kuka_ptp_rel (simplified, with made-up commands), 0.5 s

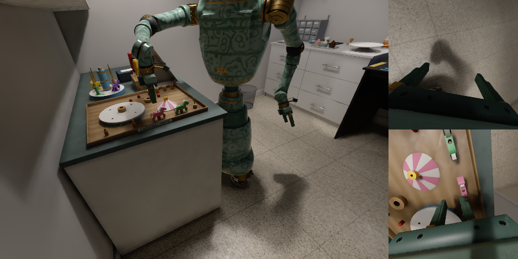R joints 92 18 -103 63 -113 90 -130, 582 -141 903, -2 -1 -100, 54 84 -2, 32. L joints -47 15 -13 67 -53 -38 30, -123 392 543, 8 46 -89, 84 45 31, 110. Torso joints 338. Base. Camera 1104 468 1233, -67 -49 -55, -56 83 -6

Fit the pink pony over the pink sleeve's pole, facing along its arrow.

R: PTP_REL {A1 -0.84, A2 -5.10, A3 -0.40, A4 -5.44, A5 0.39, A6 -0.31, A7 -3.26}
L: PTP_REL {A1 0.03, A2 0.02, A3 -0.01, A4 -0.04, A5 0.00, A6 0.05, A7 0.01}
